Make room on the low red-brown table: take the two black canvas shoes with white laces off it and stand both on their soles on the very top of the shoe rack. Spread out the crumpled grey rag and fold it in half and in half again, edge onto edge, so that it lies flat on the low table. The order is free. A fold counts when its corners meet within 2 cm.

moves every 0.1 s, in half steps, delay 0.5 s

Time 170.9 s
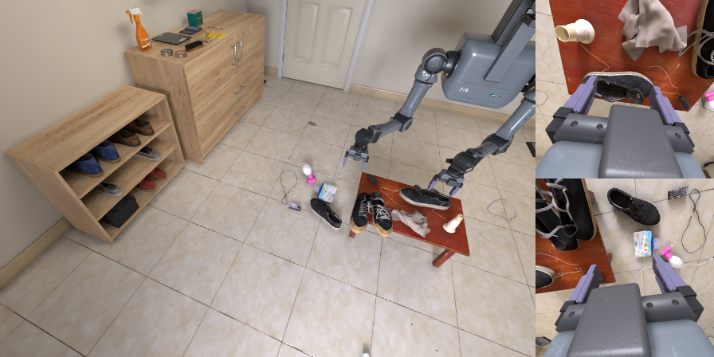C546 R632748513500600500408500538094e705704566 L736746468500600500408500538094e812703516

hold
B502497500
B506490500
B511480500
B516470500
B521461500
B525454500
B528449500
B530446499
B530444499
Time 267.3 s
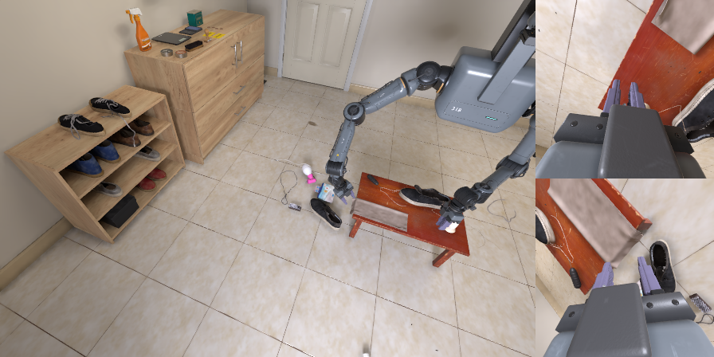C546 R627779478557582497424551461046e616669525 L730765425494599489505511599018e811705475

R513514503501530483500 L542488478495484506500
R512516507504530483500 L541488479496484505500
R510516506504530483500 L541490480496484505500
R510516506501530483500 L541488477495484506500
R512516505501530483500 L539488478495484506500
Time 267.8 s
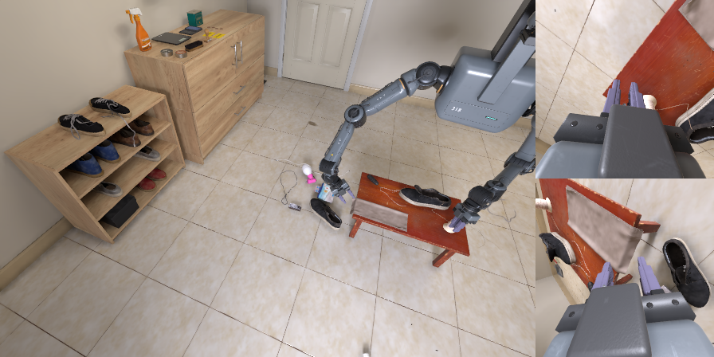C546 R629781480567572481426565485046e619674527 L742761419491598482489517598018e821702480

R512516505504530483500 L541488480495484506500
R509516505504530483500 L542488478495484506500
R507514504502526486500 L535490480496486505500
R505510504501520490500 L524494487497490503500
R500504503501512493500 L514496493499494502500
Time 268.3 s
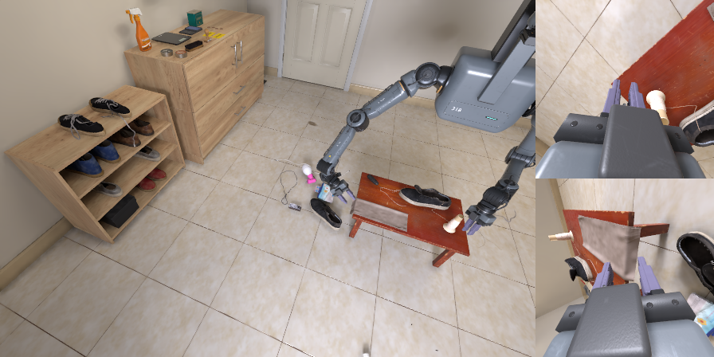C546 R632786482570561463437577507046e625681527 L753758413489597476473520594018e824700489

L505498497
R500500497500500500500
hold
hold
hold
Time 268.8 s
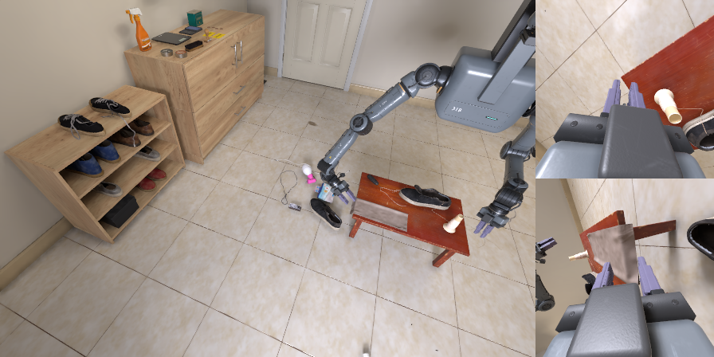C546 R634789483568553449450584521046e630685527 L761755409488595472462521590018e821699497

L500500503
R502500501 L500500503
L500500503
hold
hold
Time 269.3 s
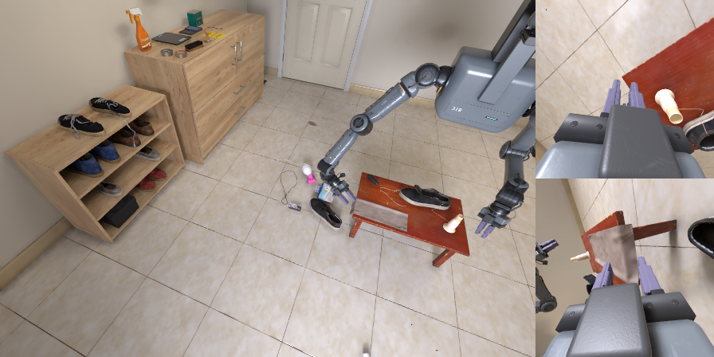C546 R635789483568553449450584521046e630685527 L762755409488595472462522590018e821699497

R505514494
R512524486
R517526480
R518524481
R519516487
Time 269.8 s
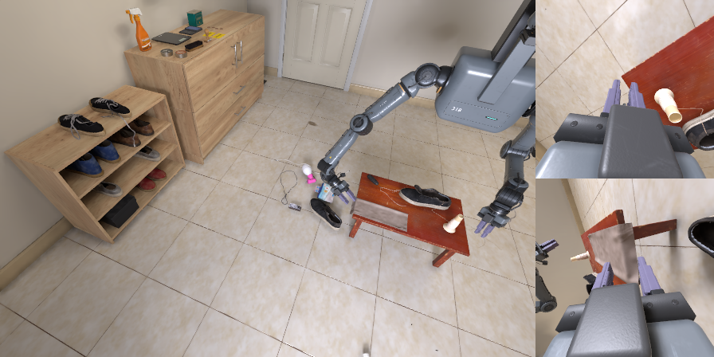C546 R635789483568553449450584521046e630685527 L762755409488595472462522590018e822698497

R519508493
R515498494
R511488496
R507480498
R503474500
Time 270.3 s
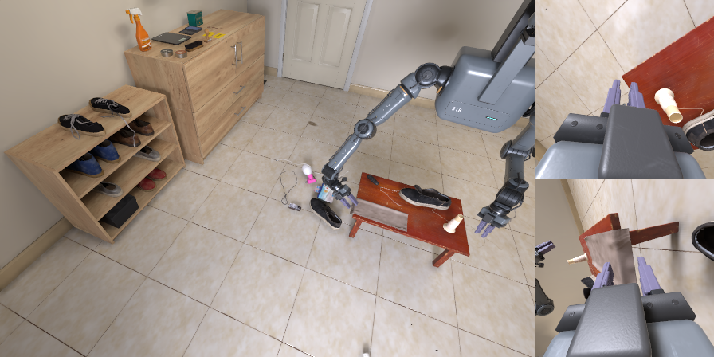C546 R639795478568553449450584521046e635689521 L762755409488595472462522590018e822698497

R499476502
R499482502
R500492500e500500506
hold
hold
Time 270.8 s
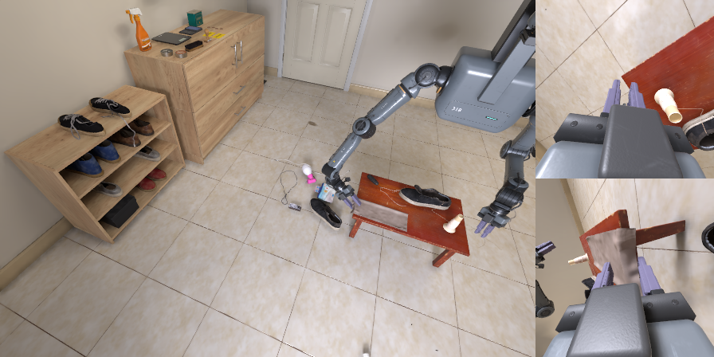C546 R642792477567554449450584522047e633688527 L762755409488595472462522590018e822698497

R500500497500500500460
R499500502500500500460
R499500502500500500460
hold
R501498498500500500462
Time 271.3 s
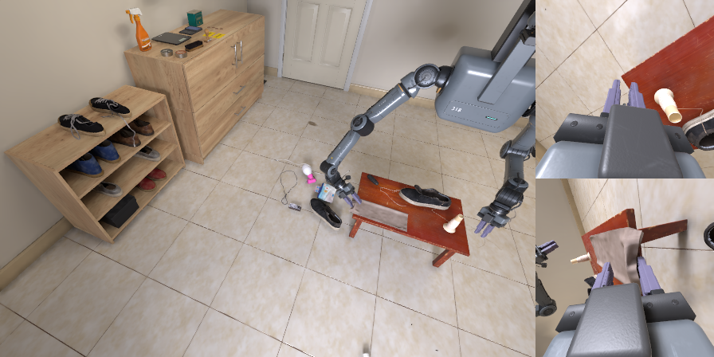C546 R642789478568553449450584521046e633688530 L762755409488595472462522590018e822698497

R505500497
hold
hold
R502498501
R513492498502500504500
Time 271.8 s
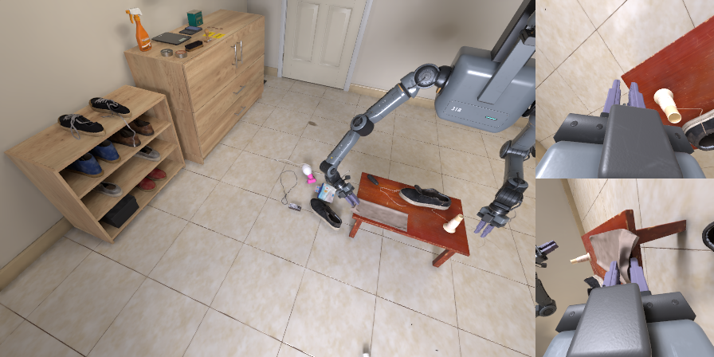C546 R641789478567554449450584522008e632688530 L761755409488595472462521590018e822698497

R507482498505500512500
R497476503507500516500
R499476502507500516500
R503476497506500515500
R502480494504500511500
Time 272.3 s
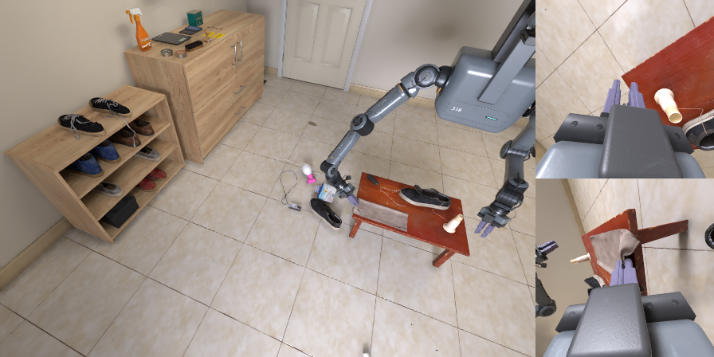C546 R643788477567555450449583522004e633689535 L761755409488595472462522590018e822698497

hold
hold
hold
hold
hold
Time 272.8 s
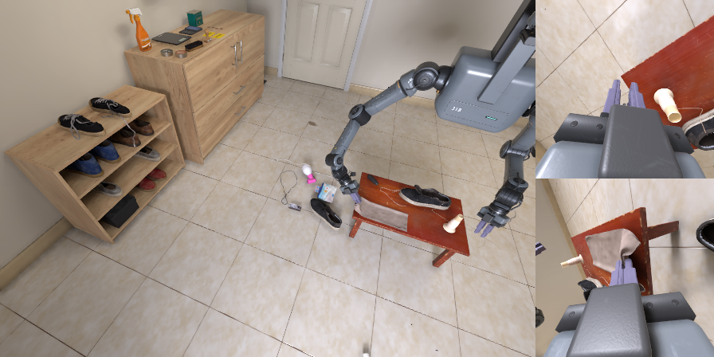C546 R643782477558567454437573527004e635686554 L762755409488595472462521590018e822698497

R507494498502500504500
R512484495504500508500
R522472492506502515500
R532460487509502521500e516492550
R537456484511502525500
R540456481511500527500
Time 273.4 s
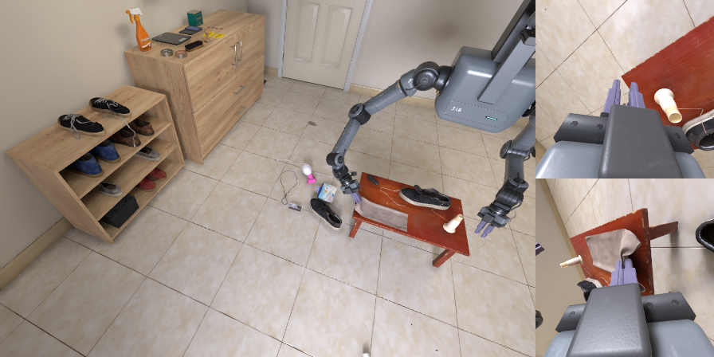C546 R644782477557568454436572527004e635686556 L762755409488595472462522590018e822698497

R544458479511500527500
R549462476511500527500
R555468475512500529500
R558474475514500530500
R559484477515500531500
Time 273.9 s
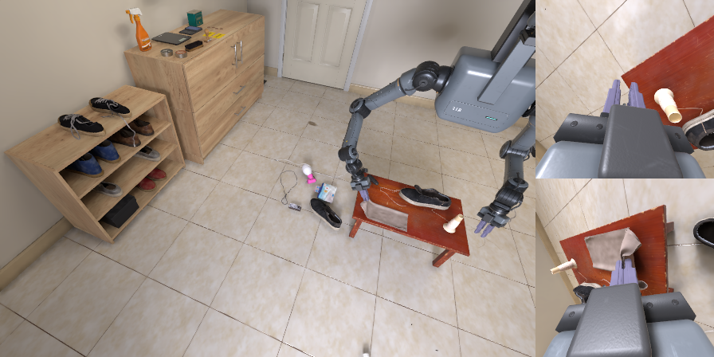C546 R653771473541582460424555533004e638684567 L762755409488595472462521590018e822698497

R558494475513500532500
R553506474513500532500
R552516476514500530500
R551524477514500530500
R549530479514500530500
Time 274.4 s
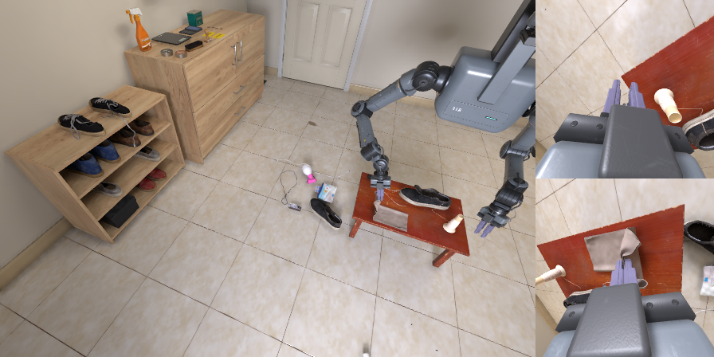C546 R668763467516594471412527539004e643689561 L762755409488595472462522590018e822698497

R545532481512500529500
R541532482512500526500
R536532486509500523500
R534532487509500521500
R530534489509500518500
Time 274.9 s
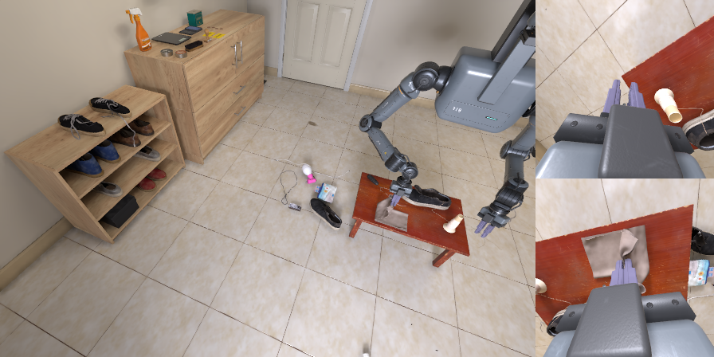C546 R682768460488598483409496540004e653699545 L762755409488595472462522590018e822698497

R527534489508500515500
R525534489507500514500
R522534490505500512500
R521534491505500512500
R519532493504500511500
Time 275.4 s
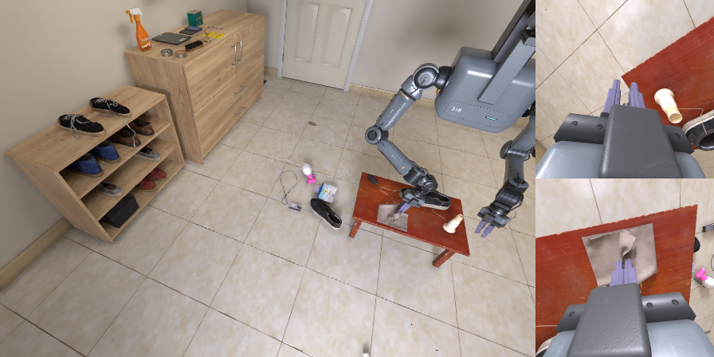C546 R692777456467594492412472539004e657702525 L762755409488595472462522590018e822698497

R518524494504500508500
R514518496503500505500
R507510498502498504500
R500502500
R497498500500500500500
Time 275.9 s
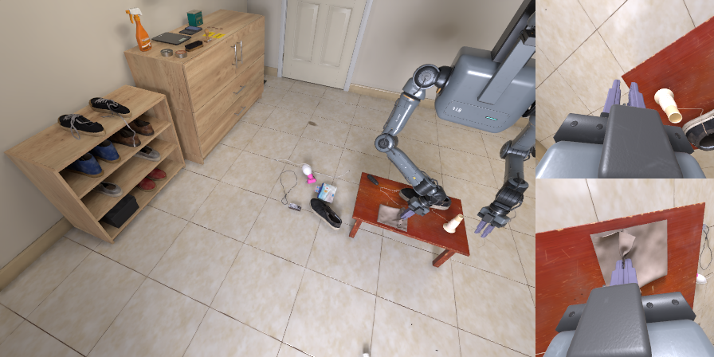C546 R698787453455589497417459537004e666702511 L762755409488595472462522590018e822698497

hold
hold
hold
hold
hold
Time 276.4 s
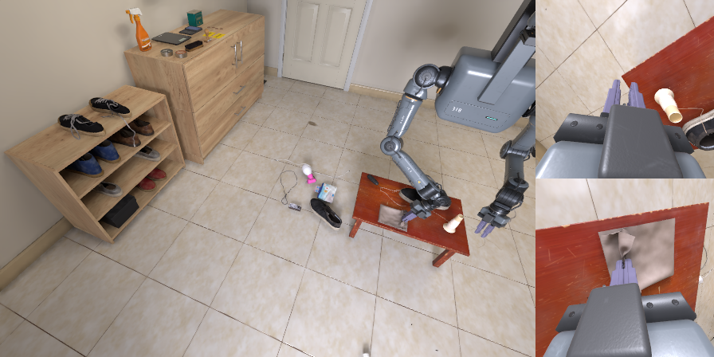C546 R700789452452588498418456536003e669702508 L762755409488595472462522590018e822698497

R500500500505500510500
R503500500509500521500
R505498497511500525500
R505496497511500525515
R503496500506500515500
hold
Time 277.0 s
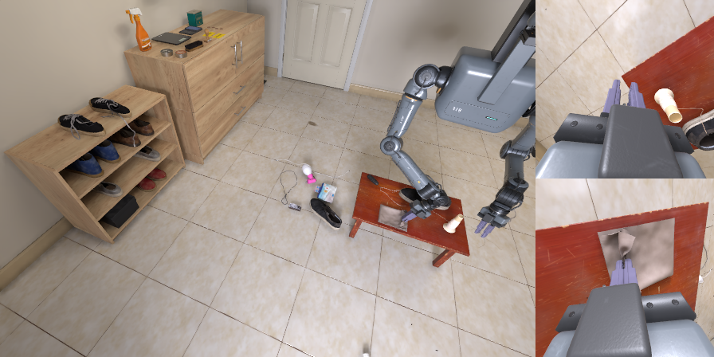C546 R700789452451587499418455536003e671702507 L762755409488595472462522590018e822698497

R495500503502500501500
hold
hold
hold
hold
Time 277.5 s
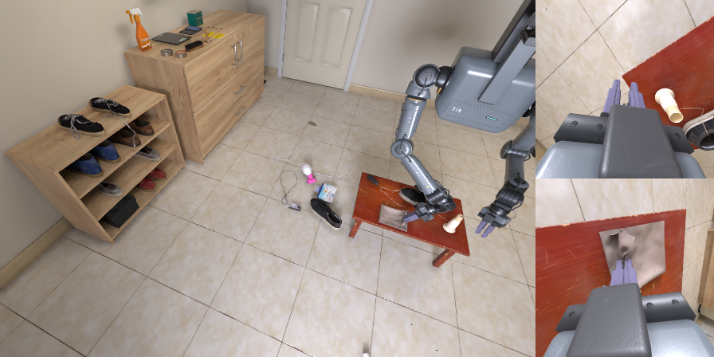C546 R701789452437577505428438532008e680701501 L762755409488595472462522590018e822698497

R500500500
hold
hold
hold
hold
